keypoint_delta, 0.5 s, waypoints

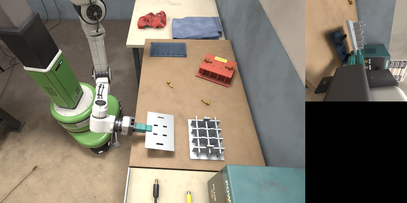R -36 750 357, 97 22 -5, 22 -98 -1, 6. Base. Camera 823, -2 83 56, 100 3 0

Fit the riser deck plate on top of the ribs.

R506487500504484499500495499 B500500500
